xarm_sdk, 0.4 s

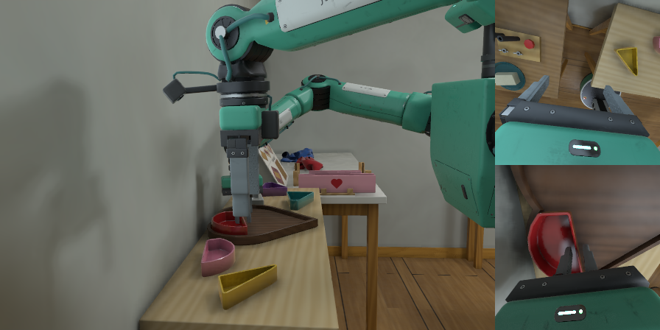R 648 -145 45, 0 0 -100, -97 -25 0, 22. L 558 435 247, 0 0 -100, 0 -100 0, 110. Base. Camera 486 992 376, 12 -98 -15, -99 -12 -3
right.set_servo_cartesian([647.8, -145.2, 45.3, -179.9, 0.0, -75.7])
right.set_gripper_position(169)
left.set_servo_cartesian([558.0, 435.2, 246.8, 179.9, 0.1, 0.0])
left.set_gripper_position(850)
base.move(0.0, 0.0, 0.0)

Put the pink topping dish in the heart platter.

right.set_servo_cartesian([647.9, -144.9, 58.6, -179.8, 0.0, -75.7])
right.set_gripper_position(182)
left.set_servo_cartesian([557.9, 435.1, 246.9, 179.9, 0.1, 0.0])
base.move(0.0, 0.2, 0.0)
